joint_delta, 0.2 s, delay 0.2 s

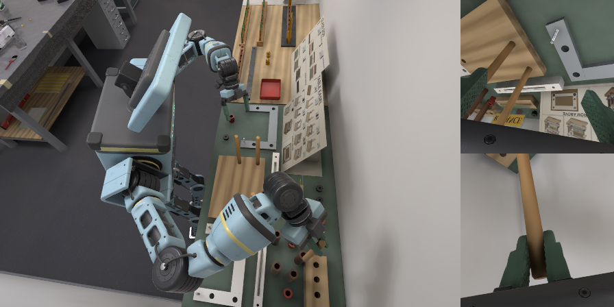R joints 136 60 -96 90 -114 98 -111, 548 -498 412, 44 -47 -76, 73 69 0, 17. L joints 97 59 -74 129 -84 69 -161, 381 148 215, 11 -49 -87, 78 58 -23, 110. Torso joints 484. Base. Camera 372 -605 1084, -4 52 -85, 99 -7 -9

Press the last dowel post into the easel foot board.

R530501557626613465396483 L499500499499499499499500
